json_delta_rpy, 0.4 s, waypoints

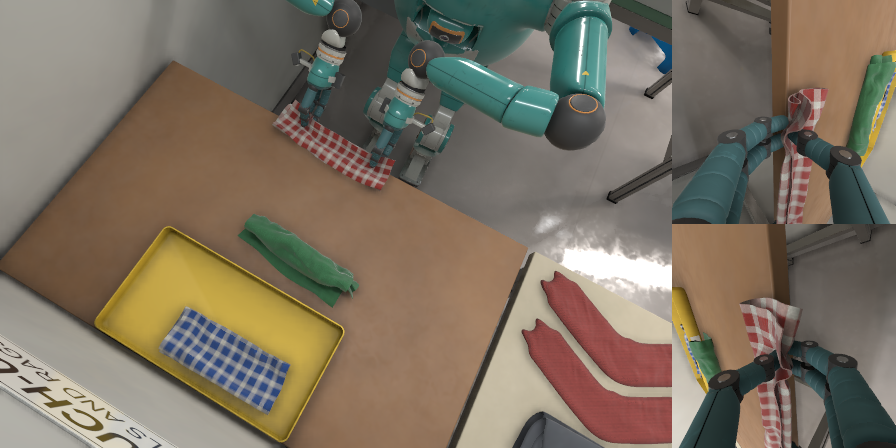R 509 -173 810, 64 0 -77, -77 2 -64, 0, tips 0 -6 143, 12 7 144, -12 6 145. L 513 14 810, 66 -1 -75, 75 -3 66, 0, tips 0 11 146, 12 -3 146, -12 -4 146. Base. Camera 974 101 1669, -31 -10 -95, -49 87 7

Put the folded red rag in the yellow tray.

{"right": {"position": {"x": -0.1, "y": 0.1, "z": 1.9}, "thumb": {"thumb_x": 0.0, "thumb_y": 19.0, "thumb_z": -11.0}, "index": {"index_x": 0.0, "index_y": -13.6, "index_z": -6.4}, "middle": {"middle_x": 0.0, "middle_y": -15.5, "middle_z": -7.4}}, "left": {"position": {"x": 0.1, "y": 0.5, "z": 1.1}, "rotation": {"roll": 0.0, "pitch": 0.1, "yaw": 0.0}, "thumb": {"thumb_x": 0.0, "thumb_y": -20.3, "thumb_z": -10.1}, "index": {"index_x": 0.0, "index_y": 13.0, "index_z": -7.0}, "middle": {"middle_x": 0.0, "middle_y": 14.2, "middle_z": -7.1}}}
